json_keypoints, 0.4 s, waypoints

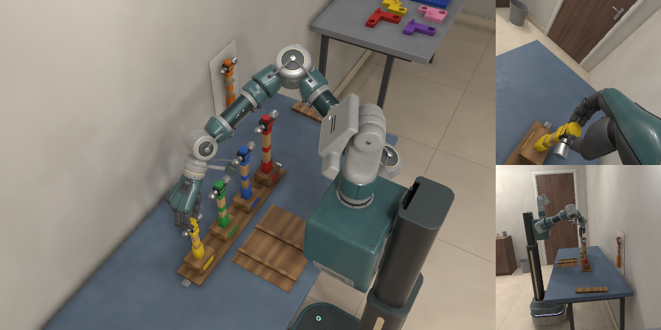R 452 124 242, 1 4 -100, -8 100 4, 19, tips 15 30 124, 24 63 126, 6 64 125, -10 43 56, -22 42 51. Base. Camera -132 639 1304, 40 -54 -74, -83 -55 -4
{"arm": {"points": [451.6, 119.9, 362.4, 453.8, 104.8, 241.8, 450.7, 143.8, 243.2], "thumb": [14.7, 29.7, 124.4], "index": [23.7, 63.2, 125.5], "middle": [6.0, 64.4, 125.3], "ring": [-9.9, 43.1, 55.9], "little": [-21.8, 41.9, 51.0]}, "base": [0.0, 0.0, 0.000]}

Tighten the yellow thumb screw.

{"arm": {"points": [451.7, 119.7, 363.1, 454.6, 104.1, 242.4, 450.9, 144.8, 244.0], "thumb": [15.5, 29.4, 124.3], "index": [23.8, 65.0, 125.1], "middle": [6.0, 65.4, 125.2], "ring": [-10.1, 43.3, 55.7], "little": [-21.2, 41.1, 51.3]}, "base": [-0.1, -0.1, 0.000]}
